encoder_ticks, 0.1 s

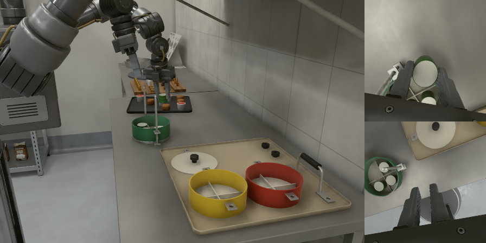R joints 141 17 -98 135 -69 29 46, 373 -122 293, 23 -7 -97, -28 -96 0, 16. L joints 116 10 -117 101 -71 13 42, 536 126 142, 13 12 -98, 71 -71 0, 35. Torso joints 727. Base. Camera 133 -1055 484, 36 87 -35, 92 -38 0
3648,2236,932,3584,1259,2373,2568,16,3366,2164,721,3198,1240,2200,2531,35,727,0,0,2048

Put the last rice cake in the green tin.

3648,2237,932,3585,1259,2374,2568,16,3400,2114,729,3251,1267,2220,2638,34,727,0,0,2048
